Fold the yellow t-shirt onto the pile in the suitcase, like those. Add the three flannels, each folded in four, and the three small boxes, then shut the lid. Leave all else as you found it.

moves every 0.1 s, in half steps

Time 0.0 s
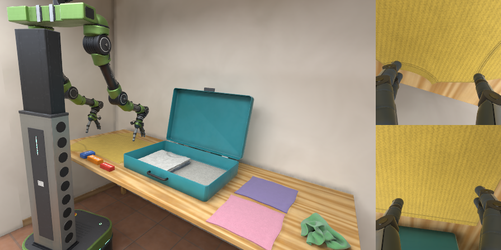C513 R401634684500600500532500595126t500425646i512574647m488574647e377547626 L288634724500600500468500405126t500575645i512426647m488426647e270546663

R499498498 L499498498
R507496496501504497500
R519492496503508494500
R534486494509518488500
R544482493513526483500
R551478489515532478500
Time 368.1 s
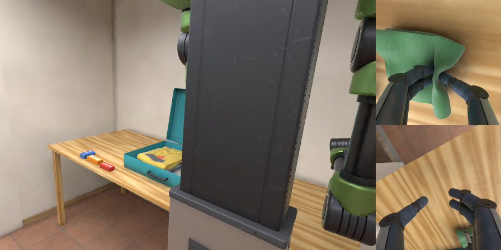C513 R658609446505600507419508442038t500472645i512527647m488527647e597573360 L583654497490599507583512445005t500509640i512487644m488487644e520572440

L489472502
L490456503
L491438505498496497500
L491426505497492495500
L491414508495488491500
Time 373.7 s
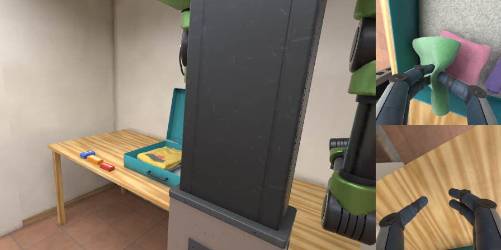C513 R658609446505600507419508442038t500472645i512527647m488527647e597573359 L526631535485596477554527580004t500507640i512486646m488486645e512571448

L524534533
L524534533505500497500
L523534531507498496500
L520532530509498495500
L519530528509500495500
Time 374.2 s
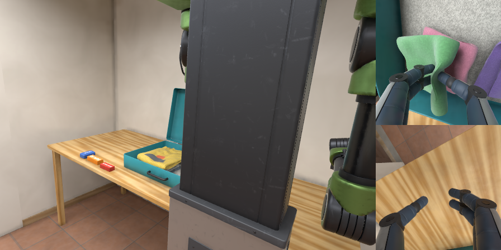C513 R658609446505600507419508442038t500472645i512527647m488527647e597573359 L531638542487597481555523580004t500507640i512486646m488486645e514569454

L518528527509500495500
L517524525509500495500
L514520520
L510514513
L506506506
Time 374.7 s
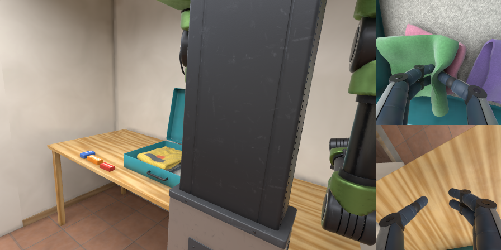C513 R658609446505600507419508442038t500472645i512527647m488527647e597573359 L534643547490598485555518581004t500507641i512486646m488486645e515568457

hold
L502498499502500499500
hold
L499498498
hold
hold
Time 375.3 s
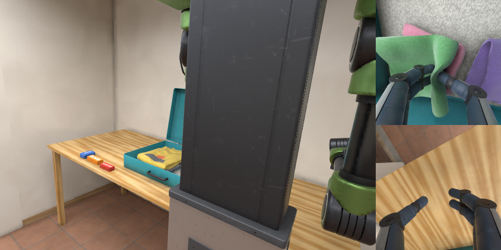C513 R658609446505600507419508442038t500472645i512527647m488527647e597573359 L535643547490598485556517581004t500507641i512486646m488486645e515568458

L500500500
L503500501502500499500t500481490i500521491m500520491
L504500502t500483492i500518492m500518493
L504500502503500498500t500487495i500515494m500515495
Lt500489496i500514495m500513495
L501502502503500498500t500494498i500510496m500510496
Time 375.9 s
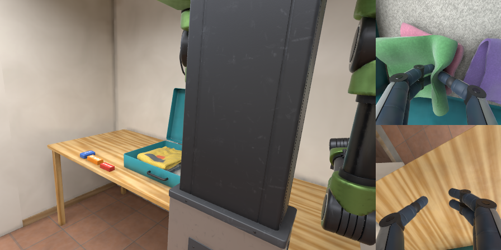C513 R658609446505600507419508442038t500472645i512527647m488527647e597573359 L535644548491599487556516581005t500508642i512485646m488486646e515568458

L501502502t500504502i500502499m500502499
L502502503503500498500t500512503i500496500m500495500
L504502502t500512503i500496500
L505500504t500514502i500492500m500492500
L505500504t500508501i500495500m500495500
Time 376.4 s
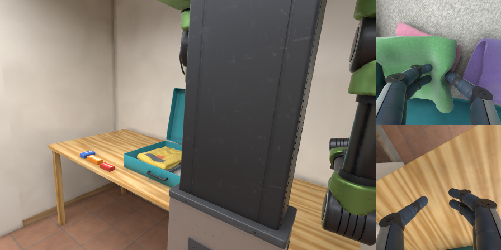C513 R658609446505600507419508442038t500472645i512527647m488527647e597573359 L536644549492599488556514582027t500523645i512480646m488479646e515568458

L505500504t500506500i500494500m500494500
L505500504t500503500i500495500m500495500
L503500505t500503500i500495500m500495500
L503500505t500504500i500495500m500496500
L504498507t500504500i500495500m500496500
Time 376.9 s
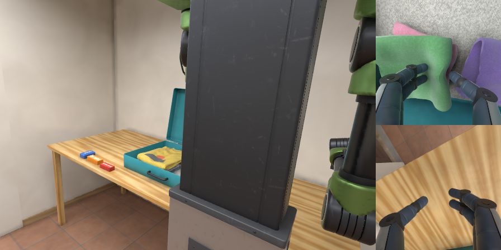C513 R658609446505600507419508442038t500472645i512527647m488527647e597573359 L537645550492599488556514582040t500529646i512472646m488472646e515567459

L507498508t500504500i500496500m500496500
L506492510505500497500
L504484511509500495500t500502500i500498500m500497500
L497470511512500493500
L489458509513500490500t500503500i500497500m500497500
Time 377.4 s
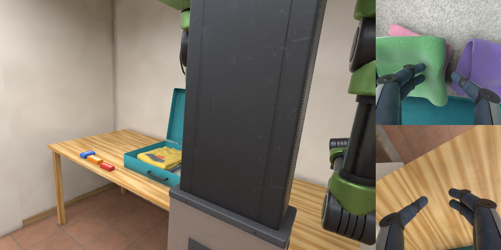C513 R658609446505600507419508442038t500472645i512527647m488527647e597573359 L537642553495600493556509582047t500533646i512469646m488468646e515567460

L480442505513502490500
L469430499513502490500t500503500i500496500m500497500
L460418498514502492500
L455412494512502493500t500503500i500496500m500497500
L452412493512504493500t500503500
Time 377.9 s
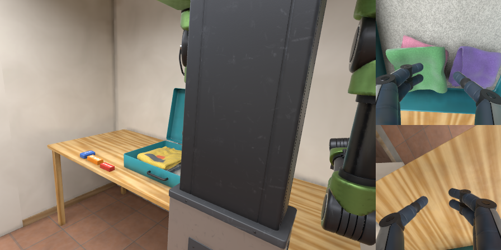C513 R658609446505600507419508442038t500472645i512527647m488527647e597573359 L531628553501600502558498582055t500537645i512464646m488465646e512570453

L454416492509504492500t500503500i500497500m500497500
L458424492509504492500
L465434492
L476454495505502497500
hold
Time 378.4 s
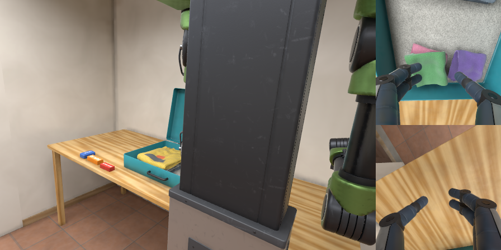C513 R658609446505600507419508442038t500472645i512527647m488527647e597573359 L524615553505600507559491580060t500539645i512462646m488462646e509571449

hold
hold
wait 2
B500502500
B499506500
B499511500
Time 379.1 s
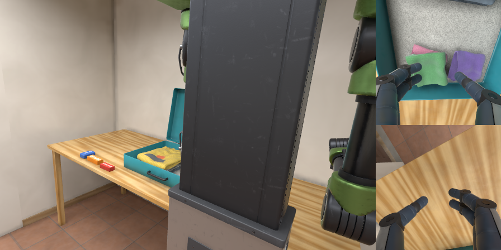C513 R658609446505600507419508442038t500472645i512527647m488527647e596573360 L523614553505600507559491580060t500539645i512462646m488462646e508571449

B499516500
B498520500
B497524500
B497528500
B497533500
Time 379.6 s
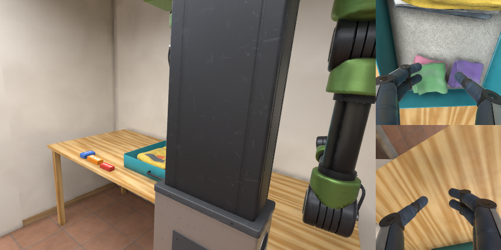C513 R648609451505600507419508442038t500472645i512527647m488527647e587573365 L513614558505600507559491580060t500539645i512462646m488462646e499571454

B497537500
L497500499 B497540500
B496544500
B495548501
B495551501
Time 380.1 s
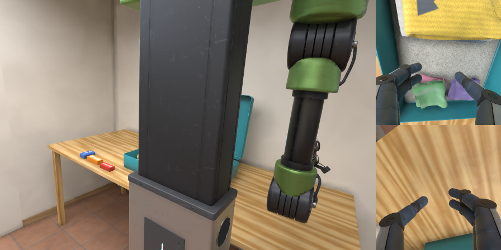C513 R628609462505600507419508442038t500472645i512527647m488527647e567573376 L494614569505600507559491580060t500539645i512462646m488462646e479571465

B495554500
B495557500
B495560500
B494562500
B494564500
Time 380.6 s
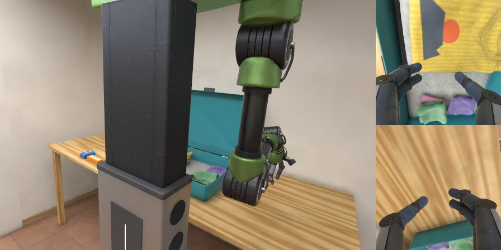C513 R602609477505600507419508442038t500472645i512527647m488527647e541573391 L467614584505600507559491580060t500539645i512462646m488462646e453571480

B494566501
B494568501
B494570500
B494571500
B493572500
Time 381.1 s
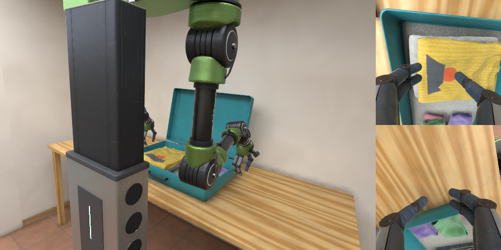C513 R570609495505600507419508442038t500472645i512527647m488527647e509573409 L435614602505600507559491580060t500539645i512462646m488462646e421571498

B493572500
B493572500
B493572501
B493572501
B494571500
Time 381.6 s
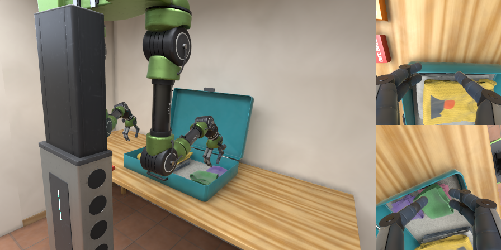C513 R536609514505600507419508442038t500472645i512527647m488527647e475573427 L401614620505600507559491580060t500539645i512462646m488462646e387571516

B494571500
B494570500
B494568500
B494566500
B494564501
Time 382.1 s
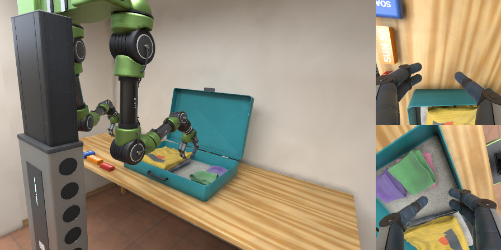C513 R504609532505600507419508442038t500472645i512527647m488527647e443573445 L369615638505600507559491580060t500539645i512462646m488462646e355571534

B494562501
B494559500
B495557500
B495554500
B496551500
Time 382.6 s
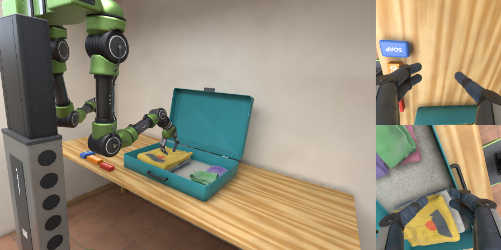C513 R476609547505600507419508442038t500472645i512527647m488527647e416573460 L341614653505600507559491580060t500539645i512462646m488462646e328571549

B496547500
B496543500
B496540500
B496536500
B497532500
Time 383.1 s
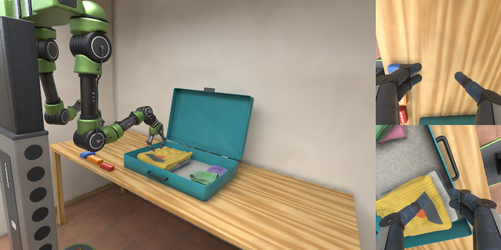C513 R457609557505600507419508442038t500472645i512527647m488527647e396573471 L322614664505600507559491580060t500539645i512462646m488462646e308571559

B498528500
B498524500
B498519501
B498514501
B499510500
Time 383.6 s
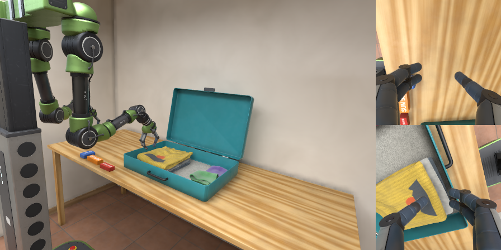C513 R446609564505600507419508441038t500472645i512527647m488527647e386573476 L311615669505600507559491581060t500539645i512462646m488462646e297571565

B500506499
hold
hold
hold
hold
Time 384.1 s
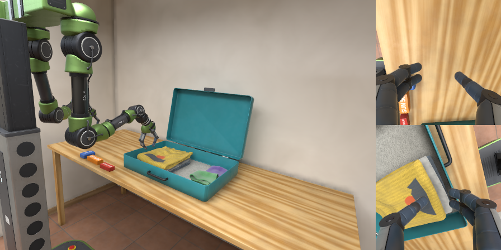C513 R445609564505600507419508442038t500472645i512527647m488527647e385573477 L310614670505600507559491580060t500539645i512462646m488462646e296571566

hold
R475504501500498500500t500499500i500501500m500501500
R454510504498494501500t500496500i500504500m500504500
R426516508497490502500
R411520510497486502500t500496500i500504500m500504500
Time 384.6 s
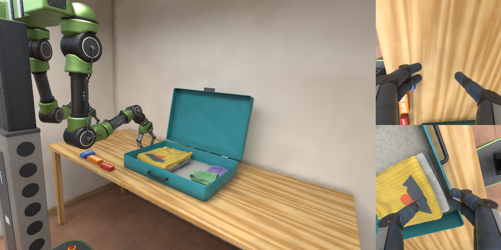C513 R440610565505600506421507440043t500469645i512530647m488530647e384573475 L310614670505600507559491580060t500539645i512462646m488462646e296571566

R398522511495484503500t500497500i500503500m500503500
R389526512495482503500t500496500i500504500m500504500
R385526514495480503500t500496500m500504500
R383528513496480505500t500496500i500504500m500504500
R383528513496482505500t500496500i500504500m500504500
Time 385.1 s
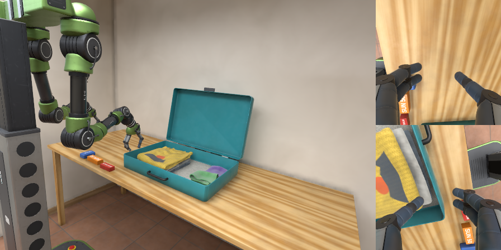C513 R418615568503600503428504430054t500464645i512534647m488535647e385572470 L310614670505600507559491580060t500539645i512462646m488462646e296571566

R384528515496482505500t500496500i500504500m500504500
R386530515496482505500i500504500m500504500
R390534518496482505500t500497500i500504500m500504500
R395538519498484504500
R399542522499486503500t500497500i500503500m500503500
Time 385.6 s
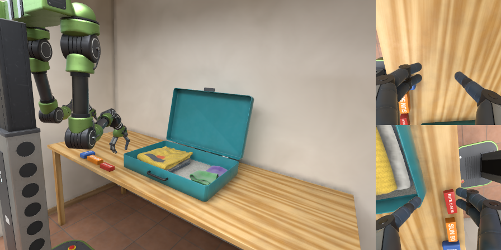C513 R396622571501600500437500422064t500459645i512540647m488540647e388573472 L310614670505600507559491580060t500539645i512462646m488462646e296571566

R405546523501486502500
R412548524501486502500t500497500i500502500m500502500
R420550521501488502500i500502500
R431552517500488500500
R445552513m500501500
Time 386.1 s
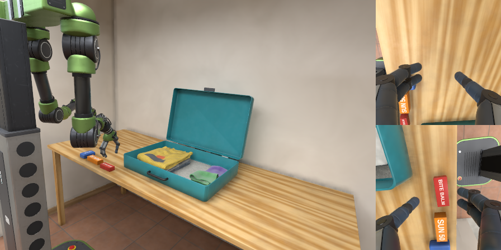C513 R379631576501600500444500417069t500456645i512543647m488542647e389573478 L310614670505600507559491580060t500539645i512462646m488462646e296571566

R461550509
R476546507501498502500
R486540504
R493528500
hold
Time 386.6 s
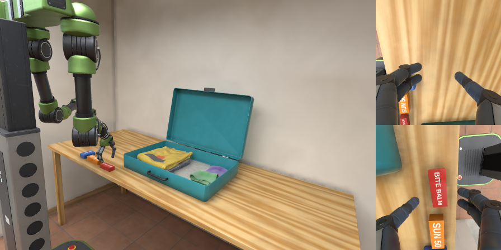C513 R374640578500600500446500416070t500456645i512543647m488543647e388573481 L310614670505600507559491580060t500539645i512462646m488462646e296571566

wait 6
R502500499
hold
hold
hold
R501514497t500501500
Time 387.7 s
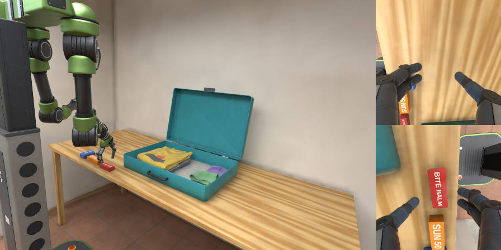C513 R374641578500600500446500416070t500456645i512543647m488543647e388573481 L310614670505600507559491580060t500539645i512462646m488462646e296571566

R501530497t500504500i500497500m500497500
R502542496
R502544496t500504500i500497500m500497500
R502542496t500509499i500493499m500493499
R500540496t500504500i500495500m500495500
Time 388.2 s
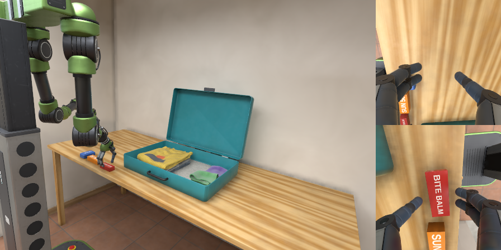C513 R374649578500600500446500416056t500464645i512537646m488537646e388573482 L310614670505600507559491580060t500539645i512462646m488462646e296571566

R501534497i500498500m500498500
R501528497t500506500i500495500m500495500
R501518497t500500501i500499500m500499500
R501510497t500499500
Rt500497500
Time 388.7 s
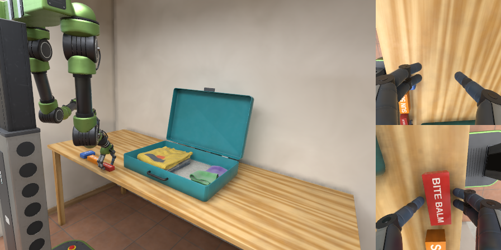C513 R374654578500600500446500416052t500465646i512534646m488534646e387573483 L310614670505600507559491580060t500539645i512462646m488462646e296571566

Rt500505500i500496500m500496500
Rt500512500i500488500m500488500
Rt500512500
Rt500502500i500499500m500499500
Rt500506498i500497499m500497499
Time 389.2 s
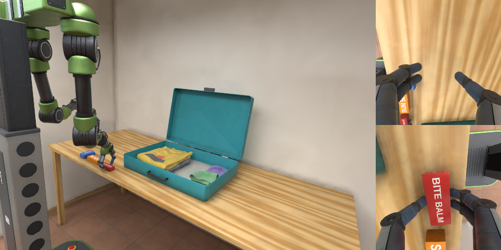C513 R374654578500600500446500416038t500473646i512528647m488528647e387573484 L310614670505600507559491580060t500539645i512462646m488462646e296571566

Rt500512496i500492498m500492498
Rt500515495i500489497m500488497
Ri500489497
Rt500514496i500487497m500487497
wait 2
R501488497
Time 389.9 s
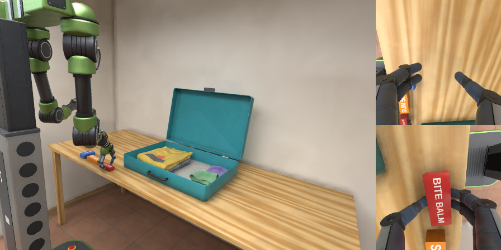C513 R374654578500600500446500416034t500475645i512527646m488527646e387573484 L310614670505600507559491580060t500539645i512462646m488462646e296571566

R502476496
R504460495
R509448495
R514436492500504500500
R520426491500508500500
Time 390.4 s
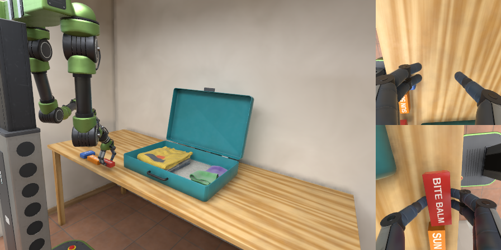C513 R375645578500600500445500416034t500475645i512526646m488527646e388573481 L310614670505600507559491580060t500539645i512462646m488462646e296571566

R529416490500514500500
R537412488500518500500
R545412485500520500500
R553416483500522500500
R565428481500526500500
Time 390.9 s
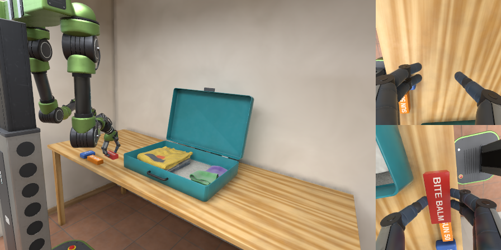C513 R383629575500600501435500424034t500475645i512526646m488527646e389573477 L310614670505600507559491580060t500539645i512462646m488462646e296571566

R576442479499532498500
R590458475499538498500
R600470474499542498500
R608480471500544500500
R613486471500546500500
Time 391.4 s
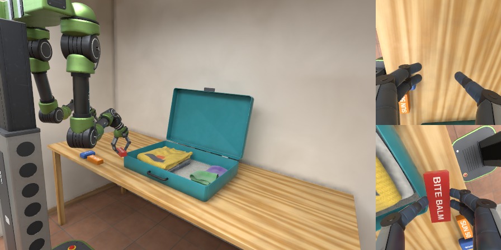C513 R402621571500600500418500443034t500475645i512526646m488527646e388573475 L310614670505600507559491580060t500539645i512462646m488462646e296571566

R616488472500546500500
R616490472499546498500
R616490472499546498500
R616490472499544498500
R617488474499544498500
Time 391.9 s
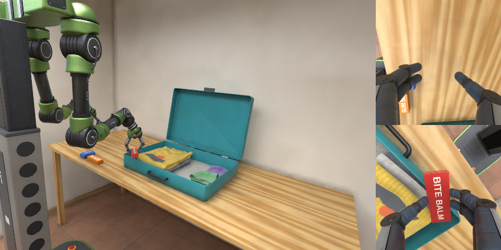C513 R424620566499600500404499471034t500475645i512526646m488527646e386573477 L310614670505600507559491580060t500539645i512462646m488462646e296571566

R616490472499544498500
R617492471501546497500
R617494471501546497500
R617498471499546498500
R618502473499546498500
